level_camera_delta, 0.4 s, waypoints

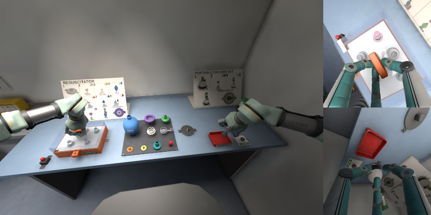R 357 472 414, 15 87 48, -19 -45 87, 31, tips 0 -24 147, 20 12 146, -20 12 147. L -464 514 407, -41 91 8, -5 -11 99, 13, tips 0 18 146, 10 -10 144, -7 -9 142. Base. Camera 616, 0 63 77, 100 0 0

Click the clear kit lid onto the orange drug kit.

R500499499500500500501t500500500i500500500m501500500 L497495499500500501487t500492498i498506499m501505499 B500500500
